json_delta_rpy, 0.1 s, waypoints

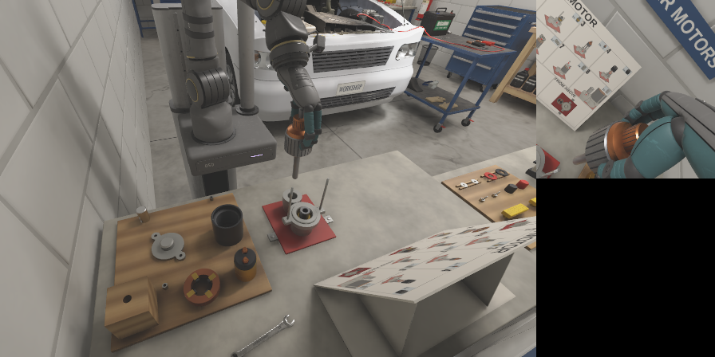R 462 95 1138, 0 0 -100, 100 -4 0, 44, tips 12 10 105, 18 66 105, 4 67 106. Base. Camera 799 -112 1379, -68 30 -67, 37 93 4

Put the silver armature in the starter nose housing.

{"arm": {"position": {"x": -7.6, "y": 35.2, "z": -30.0}, "rotation": {"roll": 0.2, "pitch": 0.0, "yaw": 0.0}, "grip": 0.36, "thumb": {"thumb_x": 2.6, "thumb_y": 35.4, "thumb_z": -10.2}, "index": {"index_x": -1.0, "index_y": -23.9, "index_z": -6.1}, "middle": {"middle_x": 0.5, "middle_y": -14.2, "middle_z": -3.7}}, "base": {"forward": 0.5, "left": -0.2, "turn_left": 0.1}}
